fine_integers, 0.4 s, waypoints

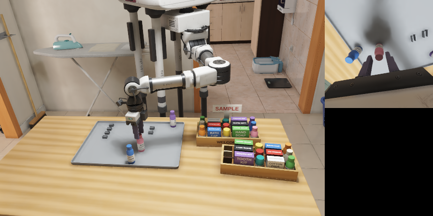R 454 -478 97, 1 -1 -100, -63 78 -1, 37. Base. Camera 1364 -864 759, -76 43 -49, 53 85 -7
45391,-47779,9750,-10494,29520,-140,3746,0,0,0

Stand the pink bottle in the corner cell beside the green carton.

45385,-47766,9006,-10504,29517,-143,1146,-13,-5,-1
